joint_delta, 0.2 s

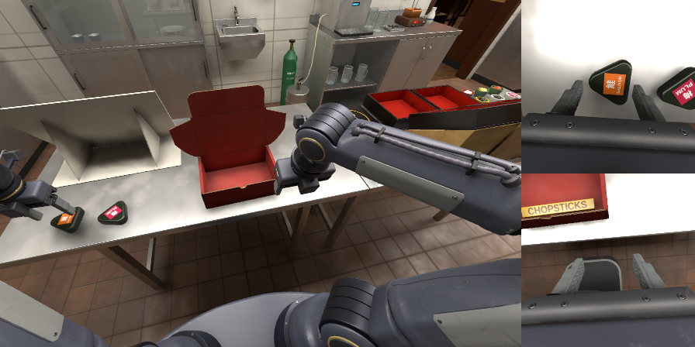R joints -40 -10 -8 116 -30 71 38, 338 -171 146, 31 0 -95, -1 -100 0, 70. L joints 0 21 -34 81 -1 64 -34, 468 456 58, 14 -1 -99, -4 -100 0, 71. Torso joints 386. Base. Camera 48 -18 548, 65 -16 -74, -23 -97 0

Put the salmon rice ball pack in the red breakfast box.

L517517505525511457489517 B500500500
